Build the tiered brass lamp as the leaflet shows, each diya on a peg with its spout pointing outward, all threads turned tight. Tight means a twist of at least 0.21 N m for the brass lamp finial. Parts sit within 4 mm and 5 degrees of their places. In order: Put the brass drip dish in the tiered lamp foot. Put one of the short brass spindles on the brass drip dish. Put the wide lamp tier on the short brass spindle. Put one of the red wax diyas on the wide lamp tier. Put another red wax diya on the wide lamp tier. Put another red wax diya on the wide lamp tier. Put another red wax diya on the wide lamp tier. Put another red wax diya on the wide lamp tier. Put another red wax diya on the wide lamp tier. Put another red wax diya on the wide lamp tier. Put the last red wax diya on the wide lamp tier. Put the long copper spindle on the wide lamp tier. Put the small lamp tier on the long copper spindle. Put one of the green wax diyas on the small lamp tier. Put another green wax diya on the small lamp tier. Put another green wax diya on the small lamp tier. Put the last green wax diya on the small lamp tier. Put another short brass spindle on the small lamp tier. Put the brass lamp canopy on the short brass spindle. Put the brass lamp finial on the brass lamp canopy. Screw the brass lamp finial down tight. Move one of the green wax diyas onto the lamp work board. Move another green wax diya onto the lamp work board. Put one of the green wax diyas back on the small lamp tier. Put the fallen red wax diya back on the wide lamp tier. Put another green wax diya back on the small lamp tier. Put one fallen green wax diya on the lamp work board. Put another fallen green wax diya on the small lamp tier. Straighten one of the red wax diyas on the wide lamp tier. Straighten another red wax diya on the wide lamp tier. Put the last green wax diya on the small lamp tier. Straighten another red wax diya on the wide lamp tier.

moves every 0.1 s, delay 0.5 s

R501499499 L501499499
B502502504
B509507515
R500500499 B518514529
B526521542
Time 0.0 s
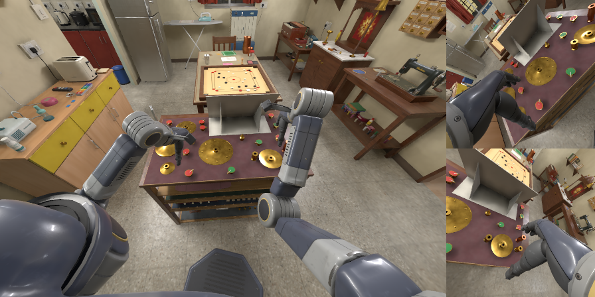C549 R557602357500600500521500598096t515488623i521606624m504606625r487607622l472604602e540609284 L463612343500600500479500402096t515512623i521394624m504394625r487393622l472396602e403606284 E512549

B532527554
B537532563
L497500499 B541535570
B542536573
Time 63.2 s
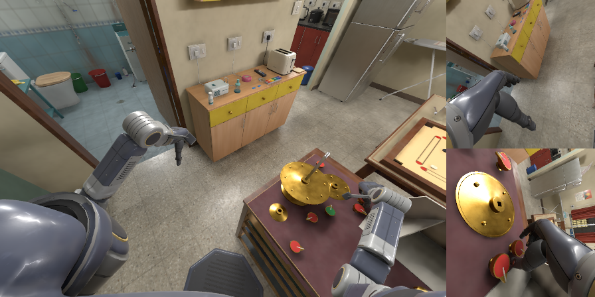C549 R661667316540591487530500595034t515514625i515580625m507544574r490541566l478539559e583627240 L463612343500600500479500402096t515512623i521394624m504394625r487393622l472396602e403606285 E512549

Rt500504500i500495500
Rt500504500i500495500
Rt500500499i500499500
Rt500505499i500496499
Rt501509498i501492498m500500497r500500497l501501498
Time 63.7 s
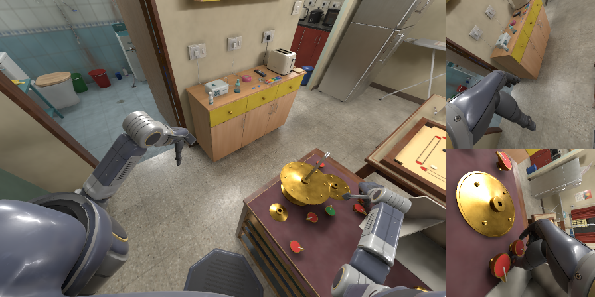C549 R661667316540591487530500595025t515519625i515575625m507544574r490541566l478539559e583627240 L463612343500600500479500402096t515512623i521394624m504394625r487393622l472396602e403606285 E512549

Rt501512498i501489498
Rm500500497l501501497
Rt501512498i501489498m500500497r500500497l501500498
Ri501488498m500500497l500500498
Rm500500497r500500497l500500498
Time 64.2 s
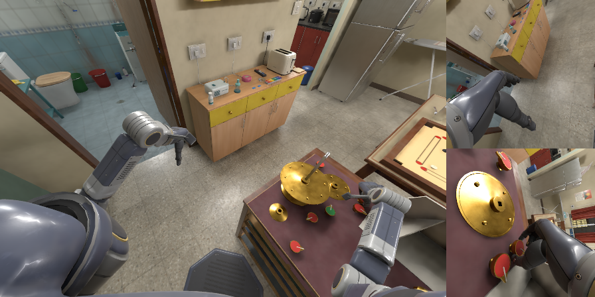C549 R661667316540591487530500595023t515521624i515573625m507544574r490541566l478539559e583627240 L463612343500600500479500402096t515512623i521394624m504394625r487393622l472396602e403606285 E512549

Rt501513497m500500497r500500497l500500498
Ri502488497m500500497l500501498
Rm500500497r500501497l500501498
R500499500
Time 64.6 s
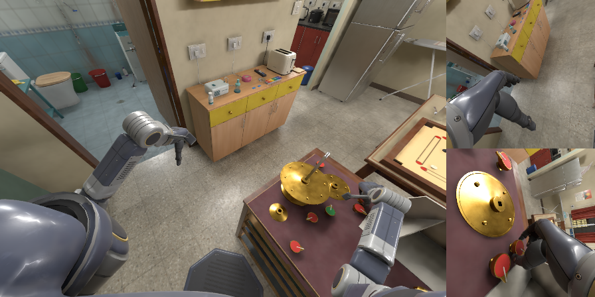C549 R661667316540591487530500595021t515522624i515571625m507544570r490541562l479540556e583627240 L463612343500600500479500402096t515512623i521394624m504394625r487393622l472396602e403606285 E512549

R500498500m500501497r500501498l500501498
hold
hold
R500499499r500501499
hold
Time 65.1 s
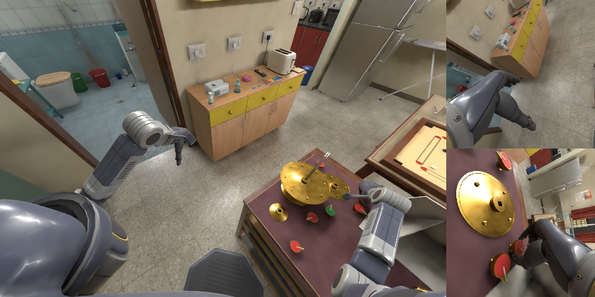C549 R661667316540591487530500595020t515522624i515571625m507544565r490541558l478541553e583627240 L463612343500600500479500402096t515512623i521394624m504394625r487393622l472396602e403606285 E512549

R500496499
R499489499e505498498
R496480502500497500500
R492471507500493500500
R486468513500488500500
R482472518500484500500
